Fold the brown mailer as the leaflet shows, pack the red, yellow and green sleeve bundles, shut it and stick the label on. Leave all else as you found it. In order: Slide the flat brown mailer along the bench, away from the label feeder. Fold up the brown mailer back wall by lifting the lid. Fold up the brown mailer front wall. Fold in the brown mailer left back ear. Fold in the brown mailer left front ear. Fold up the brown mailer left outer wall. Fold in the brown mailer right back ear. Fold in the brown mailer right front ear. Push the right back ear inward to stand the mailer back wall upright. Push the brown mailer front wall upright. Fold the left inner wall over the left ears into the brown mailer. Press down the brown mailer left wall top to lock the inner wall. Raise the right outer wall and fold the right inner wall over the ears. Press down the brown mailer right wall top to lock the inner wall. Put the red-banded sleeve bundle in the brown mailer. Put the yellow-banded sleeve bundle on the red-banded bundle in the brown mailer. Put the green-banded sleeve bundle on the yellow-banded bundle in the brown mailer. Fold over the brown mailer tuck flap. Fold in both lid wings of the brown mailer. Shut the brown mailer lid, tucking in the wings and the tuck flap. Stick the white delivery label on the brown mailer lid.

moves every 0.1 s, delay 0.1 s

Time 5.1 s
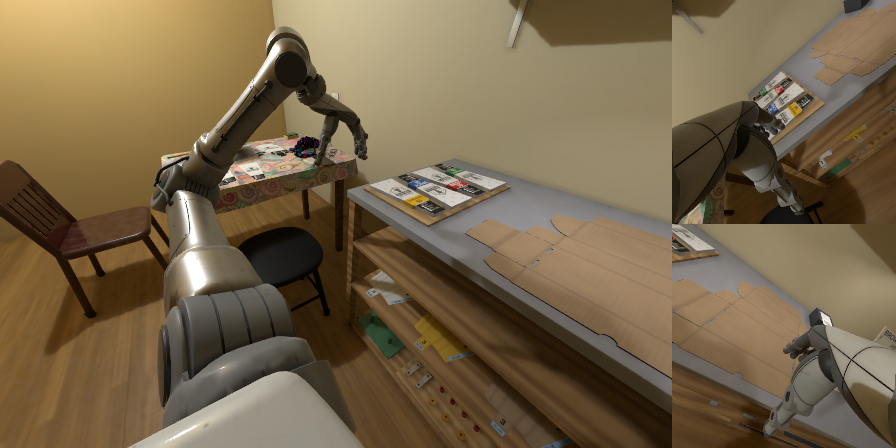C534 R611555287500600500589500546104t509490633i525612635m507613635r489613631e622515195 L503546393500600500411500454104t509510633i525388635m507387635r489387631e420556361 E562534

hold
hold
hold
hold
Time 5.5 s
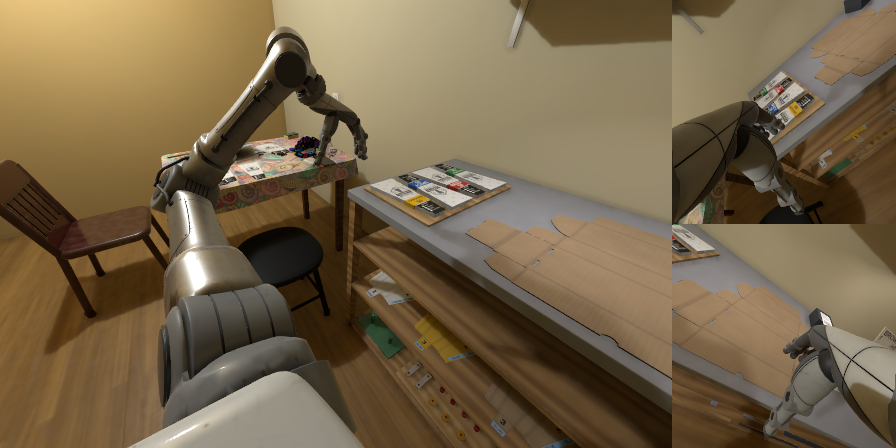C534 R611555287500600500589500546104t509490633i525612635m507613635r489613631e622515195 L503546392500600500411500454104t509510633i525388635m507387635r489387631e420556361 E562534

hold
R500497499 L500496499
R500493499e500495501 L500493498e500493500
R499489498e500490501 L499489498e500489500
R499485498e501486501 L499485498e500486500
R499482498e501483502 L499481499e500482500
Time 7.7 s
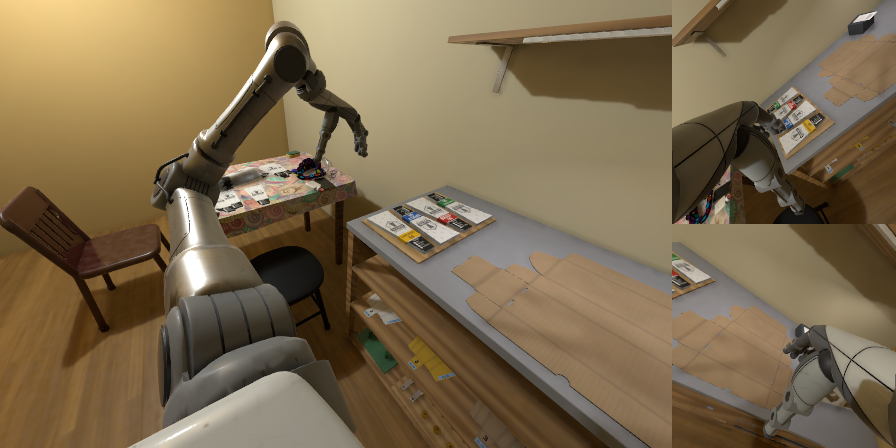C534 R611553287500600500589500546104t509490633i525612635m507613635r489613631e621514195 L503545392500600500411500454104t509510633i525388635m507387635r489387631e421554361 E562534

R500480498e500481502 L500479499e500480500
R500480499e500481502 L500480498e500480500
R500479499e500481502 L499478498e500479500
R499479498e500481502 L499478498e500479500
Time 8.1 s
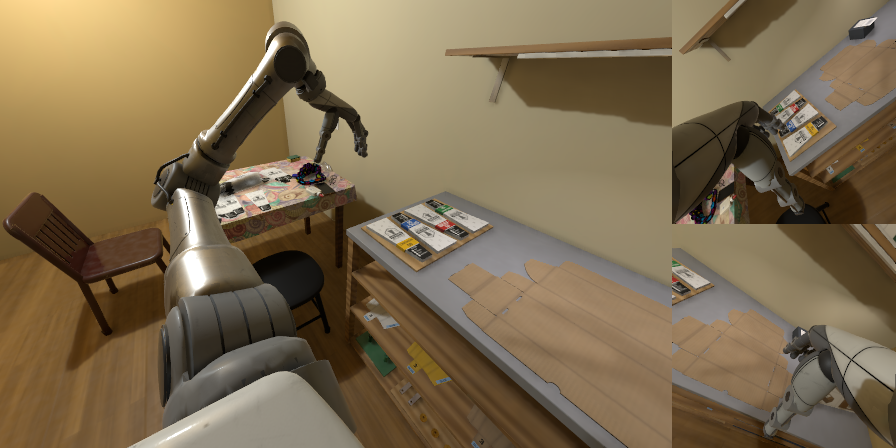C534 R611553287500600500589500546104t509490633i525612635m507613635r489613631e621514195 L503545392500600500411500454104t509510633i525388635m507387635r489387631e421555361 E562534

R499480498e500481501 L499480498e500480500
R499481498e500482502 L500481498e500481500
R500480498e500482502 L500480498e501480501
R500479498e500481502 L500479498e501479501
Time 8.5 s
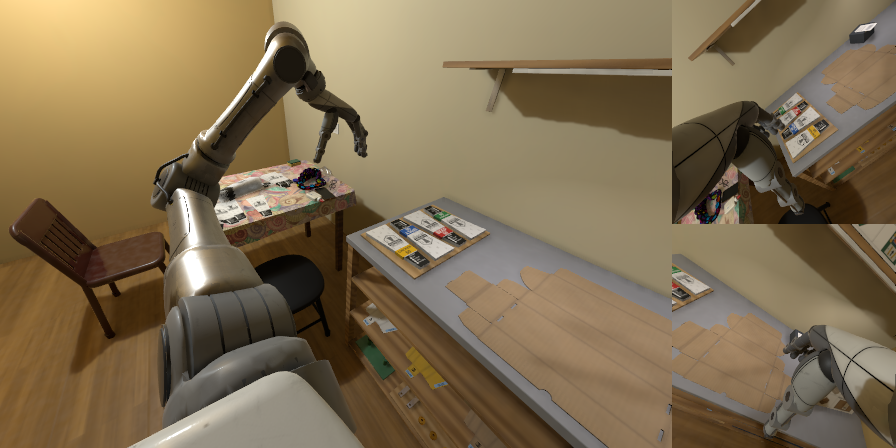C534 R611553287500600500589500546104t509490633i525612635m507613635r489613631e621514195 L503545392500600500411500454104t509510633i525388635m507387635r489387631e421555361 E562534

R500479498e500480502 L499478498e500479500
R499478498e500480502 L499478498e500478500
R499478498e500480502 L499478499e500479500
R499478499e500479502 L499477499e501478501
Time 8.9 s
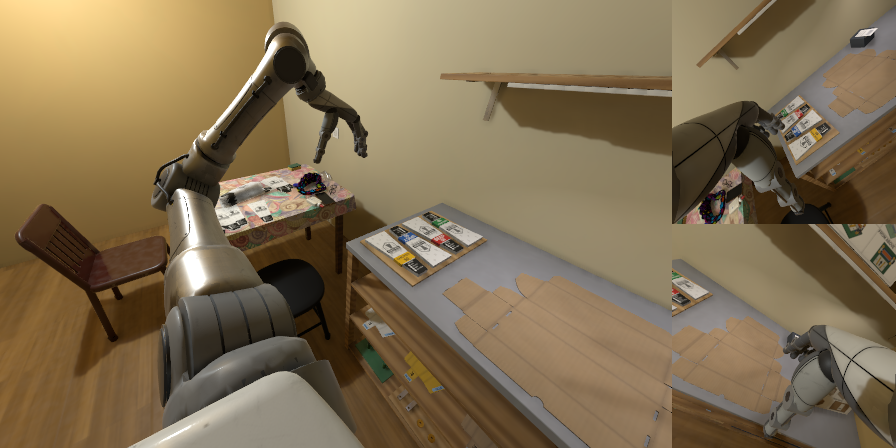C534 R611553287500600500589500546104t509490633i525612635m507613635r489613631e621514195 L503545392500600500411500454104t509510633i525388635m507387635r489387631e421555361 E562534

R500478499e500479502 L500477498e501477500
R500478498e500479502 L500477498e500477500
R499479498e500480502 L499479498e500479500
R499482498e501482502 L499482498e499482499
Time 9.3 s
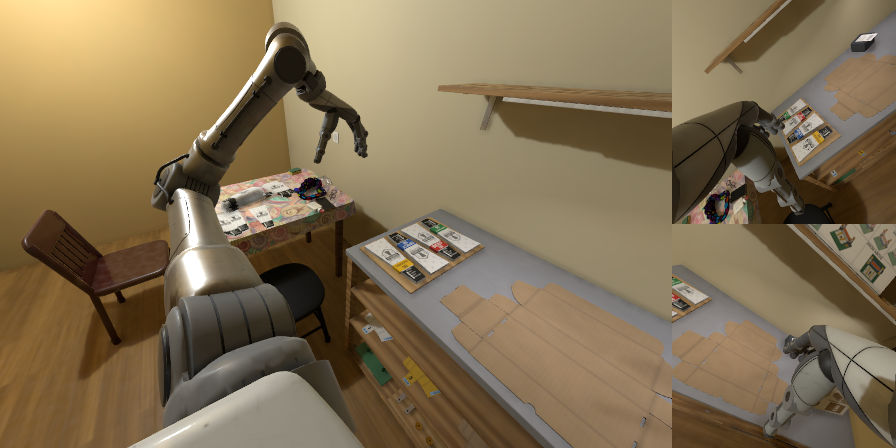C534 R611553287500600500589500546104t509490633i525612635m507613635r489613631e621514195 L503545392500600500411500454104t509510633i525388635m507387635r489387631e421555361 E562534

R499487498e501486502 L499486498e499485499
R500491498e501490502 L500490498e499489500
R500495498 L500495498
hold
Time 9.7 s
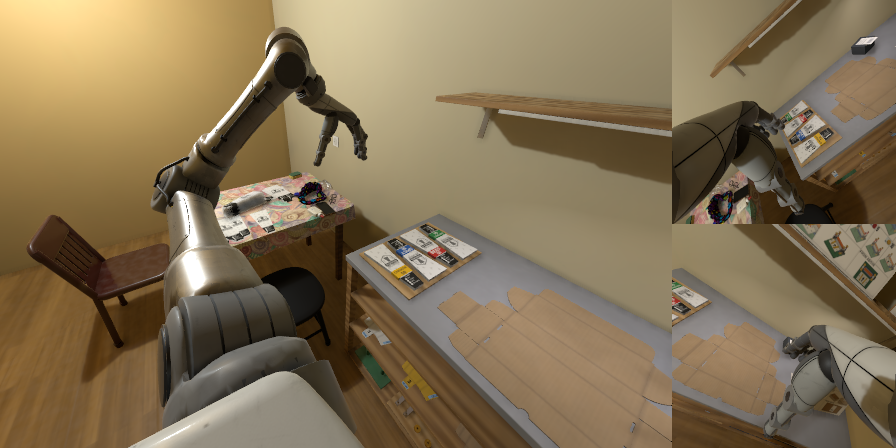C534 R611555287500600500589500546104t509490633i525612635m507613635r489613631e622515195 L503547392500600500411500454104t509510633i525388635m507387635r489387631e420556361 E562534

hold
hold
hold
E498501
E483506
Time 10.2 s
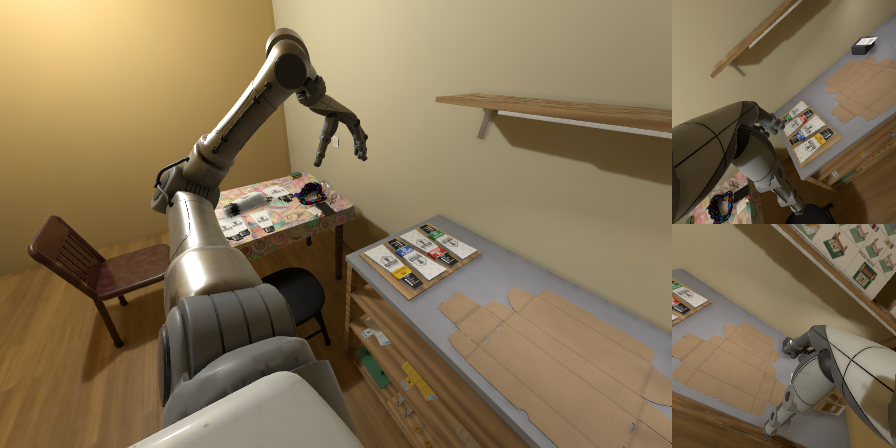C534 R611555287500600500589500546104t509490633i525612635m507613635r489613631e622515195 L503547392500600500411500454104t509510633i525388635m507387635r489387631e420556361 E562534

E456515
E421526
E390536
E370543
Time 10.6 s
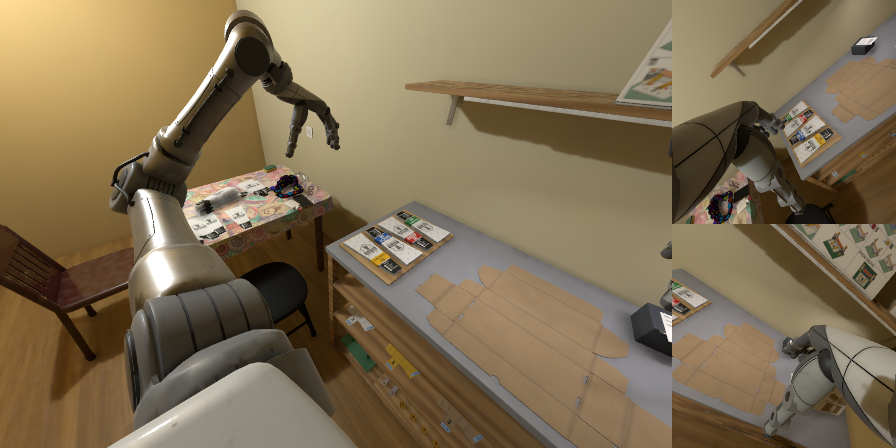C537 R600554303500600500581500559104t509490633i525612635m507613635r489613631e625514214 L478546392500600500419500441104t509510633i525388635m507387635r489387631e401555348 E553537

E362546
E369543
E390537
E423526
